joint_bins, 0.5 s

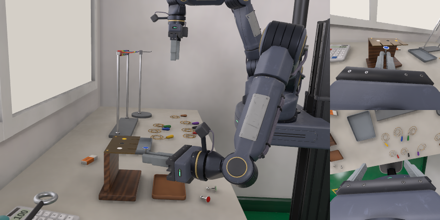R joints -51 42 -15 69 -6 83 40, 438 80 334, 0 0 -100, 0 -100 0, 110. L joints 73 55 4 77 82 79 33, 439 578 101, 95 -31 -7, -31 -95 6, 7. Torso joints 507. Camera 313 1283 366, 13 -97 -20, -99 -14 4

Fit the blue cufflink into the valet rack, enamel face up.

128 128 128 128 128 128 128 255 122 132 130 118 130 122 134 0 128
